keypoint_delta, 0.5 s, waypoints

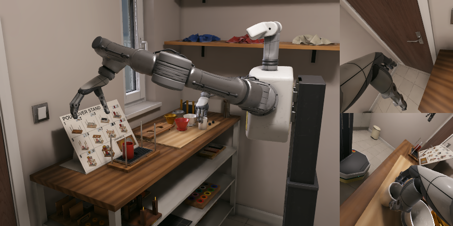R 213 631 2056, 1 100 0, -52 0 -85, 49, tips 13 18 134, 26 83 135, 6 83 135, -11 44 65. L -303 334 1194, 0 100 0, 90 0 43, 104, tips 9 10 133, 25 -112 135, 7 -113 135, -11 -113 131. Base. Camera 1564, 0 27 96, 100 1 0

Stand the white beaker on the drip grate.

R498456498493501487508501512t502532492i498483497m500485496r500501496 L500500500 B500500500
